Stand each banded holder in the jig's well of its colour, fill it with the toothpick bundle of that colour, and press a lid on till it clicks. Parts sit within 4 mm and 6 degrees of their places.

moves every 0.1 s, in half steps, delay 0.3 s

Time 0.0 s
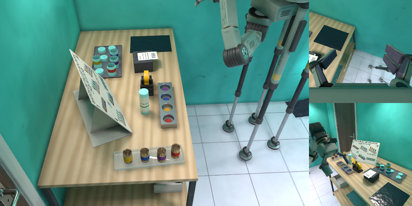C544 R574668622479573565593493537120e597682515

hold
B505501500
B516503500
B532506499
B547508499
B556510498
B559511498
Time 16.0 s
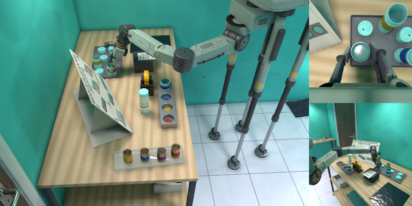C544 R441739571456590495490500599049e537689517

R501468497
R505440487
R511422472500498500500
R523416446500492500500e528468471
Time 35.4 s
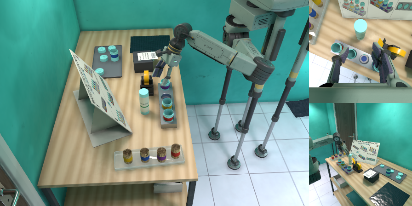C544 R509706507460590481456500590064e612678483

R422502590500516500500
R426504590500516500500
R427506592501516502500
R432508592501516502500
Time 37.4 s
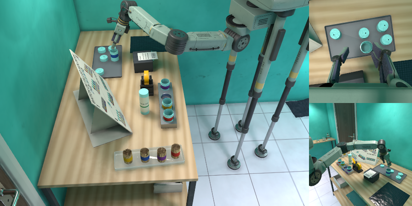C544 R443720603458591503508500600064e529676535

hold
hold
hold
hold
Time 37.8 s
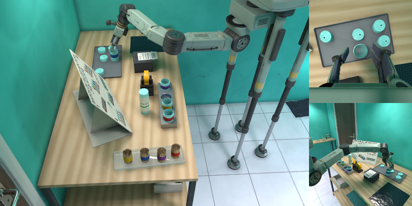C544 R440726608458590504511500599064e527679538

R500514500
R500530500
R500546500
R500550500
R500544500
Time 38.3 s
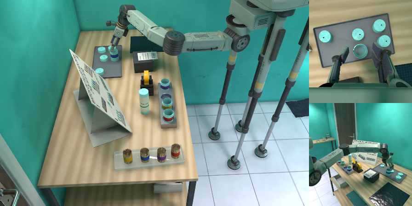C544 R440728608457590505511500599064e527680538

R502532499500500500475
R500514500
hold
hold
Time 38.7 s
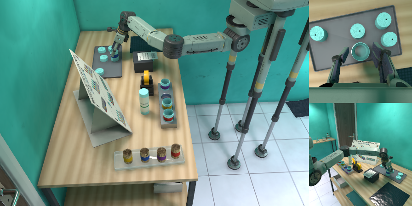C544 R440737608457590505511500599064e526684537

hold
hold
hold
hold
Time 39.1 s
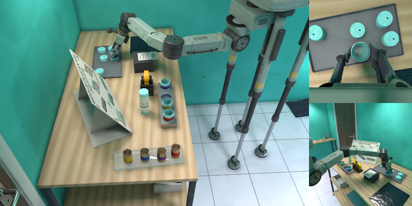C544 R440738608457590505511500599048e526685537

R500486500
R500466500
R502436499
R505412497
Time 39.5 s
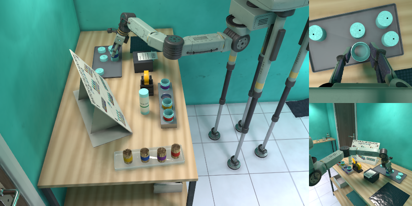C544 R440738608457590505511500599048e526685537

R524402490499498498500
R549408482499496498500e522458471
R578432473500494500500
R597460466500492500500
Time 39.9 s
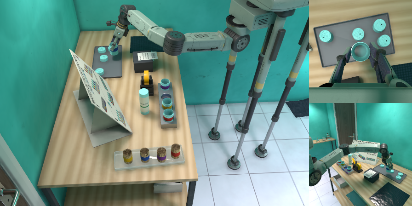C544 R441727608457590505511500599048e527679538

R608482460499490498500
R609490459499490498500
R611494458501490497500
R610494457501492497500
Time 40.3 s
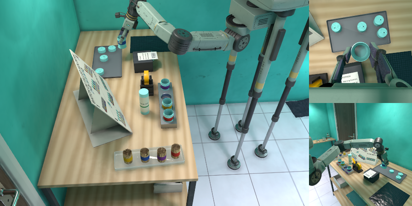C544 R458712602456590503506500600048e533672528

R608496449500490496500
R603498442498490496500
R597500434499490498500
R593502427499490498500
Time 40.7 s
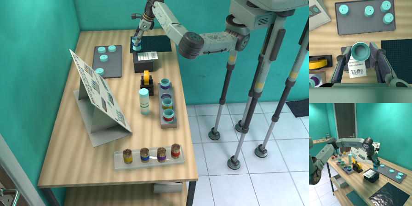C544 R480710594456590500500499600048e544668515

R586506417501490497500e584520431
R578508410501490497500e593530432
R568510404501490497500e603536433
R561512398499490498500e611536441
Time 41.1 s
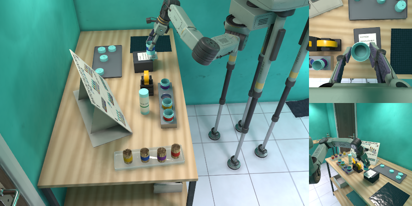C544 R498710583456590497494500600048e559667502

R551516392499490498500e617546447
R545518388499490498500e619552457
R539518389499490498500e617556467
R539516389499490498500
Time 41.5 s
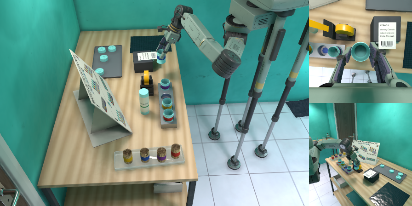C544 R512711564457590495487499599048e580674489

R537518390499492498500
R535518396500492500500
R530524412500492500500
R523532433
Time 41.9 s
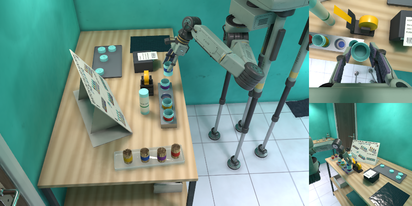C544 R523715539458590492480500598048e605685482

R513536462497496499500
R505532484
R501518497
hold
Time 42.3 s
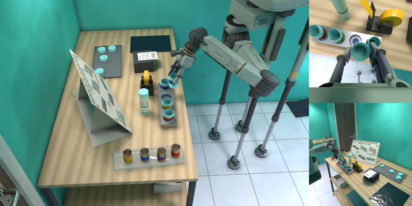C544 R528721522459590490476499597048e624696483

R500500500
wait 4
R488502493
R475506486
R457510477
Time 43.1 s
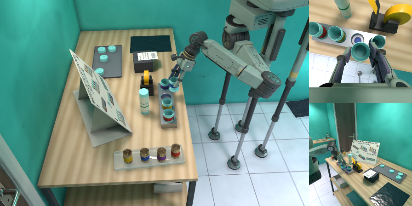C544 R529724521459590489475500597048e627698483

R449514474
R461518479
R477524489
R491526495
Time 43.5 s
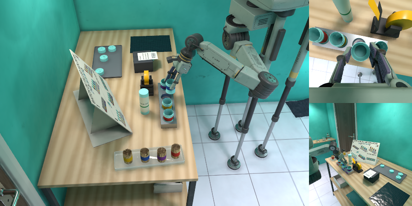C544 R523725518459591489475500597048e623698483

R497528499
R500530500
R500530500
R502530499
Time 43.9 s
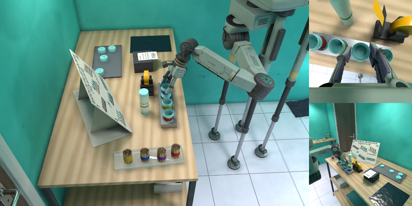C544 R518730515459590489475500597048e620700482

R500532500
R500516500
hold
R500502500
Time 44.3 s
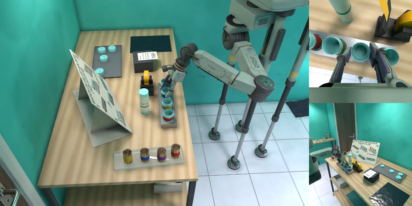C544 R518736515459590489475500597048e622704483

hold
R500502500502500499510
hold
R500500500500500500500
hold
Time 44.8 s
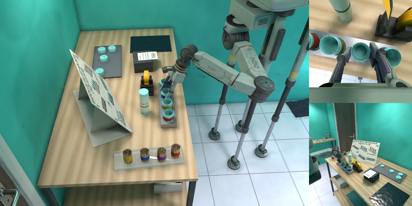C544 R518738515458590489475500597048e622705483

R500498500
R499488498
R499472498
R500444500e489474496
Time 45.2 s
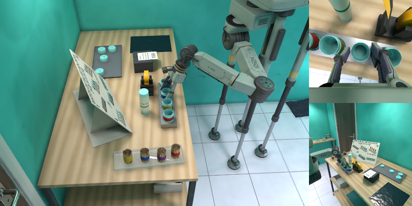C544 R519738515459590490475500597058e622705483

R500420500e480460496
R502400495
R504400485500498500493
R512414456500490500500
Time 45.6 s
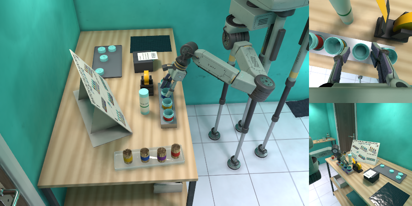C544 R518732515459590489475500597058e621702482

R522444427500482500500
R529478405500478500500
R529502396500476500500
R530516394500474500500
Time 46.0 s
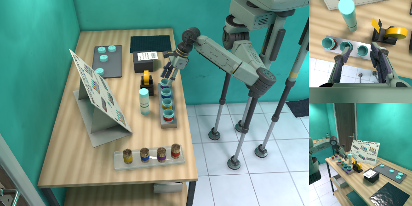C544 R520712511459590488473500596053e620692482

R526520394500474500500
R522520391498474501500
R517520394498476501500
R510520390498474501500e508512503
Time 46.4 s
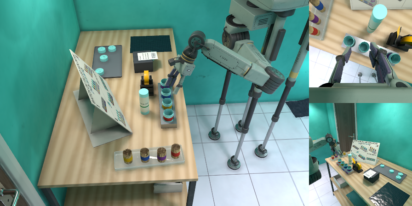C544 R526711491461590482458499591051e630693484

R503520389497474499500e497510499
R495520391497474499500e482504495
R489518392498476501500
R486520391498476501500
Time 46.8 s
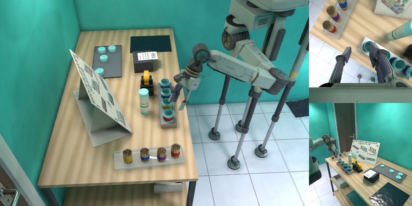C544 R530714472464590476444499583051e635695485

R485518393498476501500
R482518400498476501500
R483518412498478501500
R490522443496486500500
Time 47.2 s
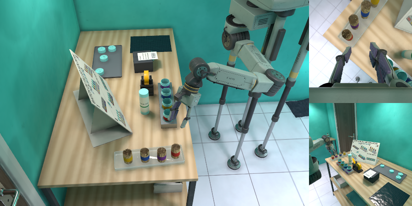C544 R529718449469590471430499572051e630696484

R495524471
R496514493498498501500
hold
hold
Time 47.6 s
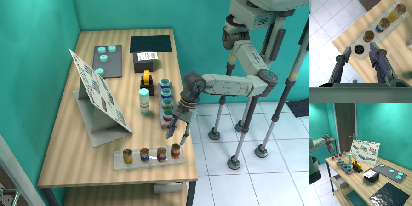C544 R527723429475590466419500559051e622695482

hold
hold
R500510500
R498518501
